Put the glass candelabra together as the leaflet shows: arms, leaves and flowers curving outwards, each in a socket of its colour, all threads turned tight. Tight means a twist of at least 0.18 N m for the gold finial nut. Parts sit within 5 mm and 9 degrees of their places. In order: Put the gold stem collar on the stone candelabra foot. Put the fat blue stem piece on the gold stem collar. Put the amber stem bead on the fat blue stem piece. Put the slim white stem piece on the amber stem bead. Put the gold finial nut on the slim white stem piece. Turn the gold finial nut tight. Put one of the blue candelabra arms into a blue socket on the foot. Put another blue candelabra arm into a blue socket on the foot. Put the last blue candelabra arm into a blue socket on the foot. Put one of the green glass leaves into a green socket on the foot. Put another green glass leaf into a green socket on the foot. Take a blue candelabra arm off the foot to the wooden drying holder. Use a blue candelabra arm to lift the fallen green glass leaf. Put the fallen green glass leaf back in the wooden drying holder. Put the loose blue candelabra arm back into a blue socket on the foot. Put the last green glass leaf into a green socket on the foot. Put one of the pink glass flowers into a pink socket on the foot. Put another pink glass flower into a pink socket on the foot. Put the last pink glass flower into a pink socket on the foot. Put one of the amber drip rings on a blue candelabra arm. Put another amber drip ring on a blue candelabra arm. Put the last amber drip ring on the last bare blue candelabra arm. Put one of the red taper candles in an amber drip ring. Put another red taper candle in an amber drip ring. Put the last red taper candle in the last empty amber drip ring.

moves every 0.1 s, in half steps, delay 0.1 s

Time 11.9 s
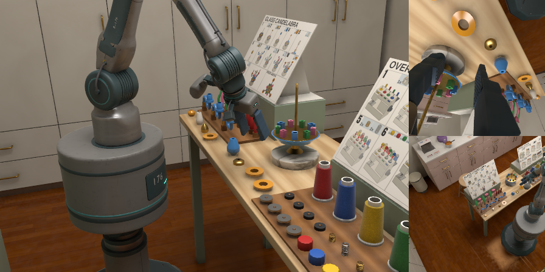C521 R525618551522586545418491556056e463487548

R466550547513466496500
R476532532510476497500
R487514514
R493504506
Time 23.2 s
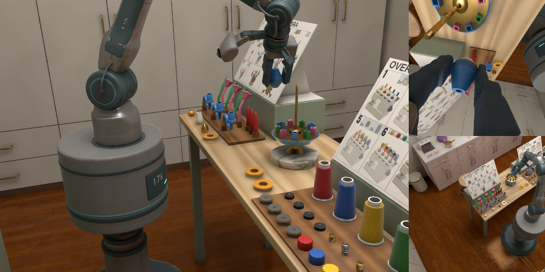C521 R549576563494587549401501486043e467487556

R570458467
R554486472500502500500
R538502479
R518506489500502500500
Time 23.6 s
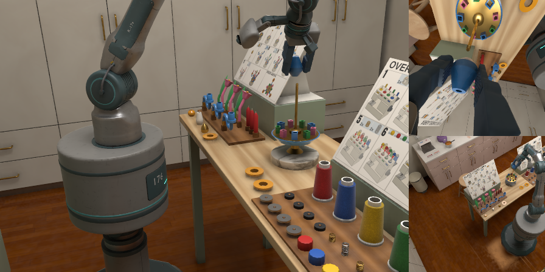C521 R561571558494587549401500487043e476492553

hold
hold
hold
hold
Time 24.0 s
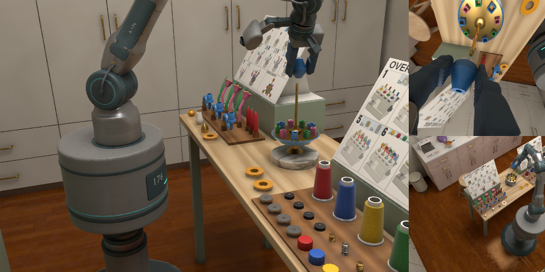C521 R561572557495587549401501488043e476492553

R496510499502500499500
R492522500
R492524500
R496516501
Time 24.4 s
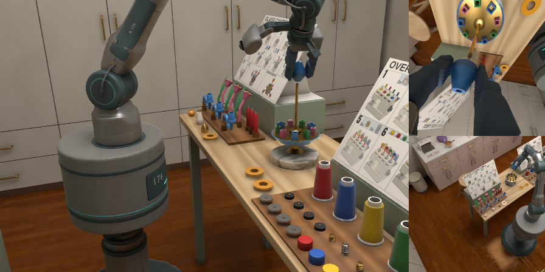C521 R561575557495587550401501488043e477493552

R498516501
R498524501
R498544501
R498564501
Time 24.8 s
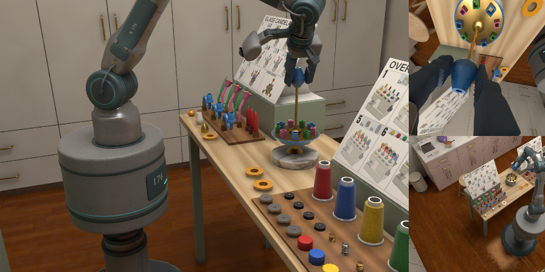C521 R561581557495587550401501488043e478494552

R498576501
R498576501500500500500
R498576501
R498576501
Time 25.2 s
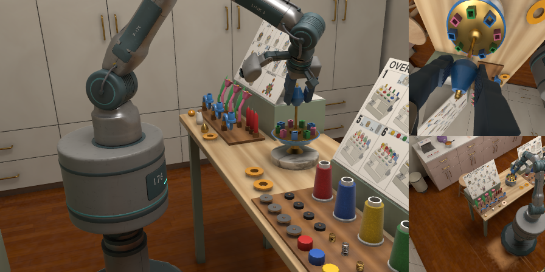C521 R561597557494586550401501488043e484498550

R498568501
R500558500
R500542500
R498526501
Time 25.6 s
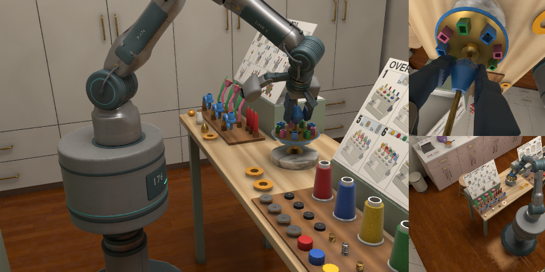C521 R561610557494586550401500488043e489502549

R498510501
hold
R498498501
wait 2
R498496501500500500510
R498496501500500500504
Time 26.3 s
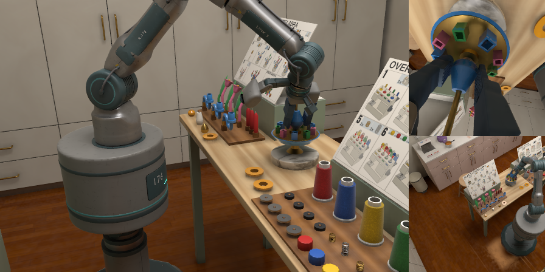C521 R561612557494587550401501488043e489502549

R498492501
R496482499
R496466493
R496448480
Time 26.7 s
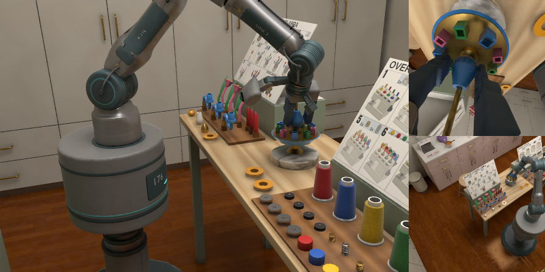C521 R560609557494587550401500488047e488501549

R502442462
R505444446
R497456445498502501500
R477472455496504499500
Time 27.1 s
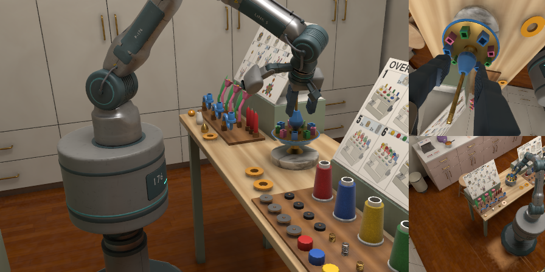C521 R561598547494587549401500488047e485500546

R443488477491504496500
R411506501484502496500
R394514530480496497500
R394516558480486497500
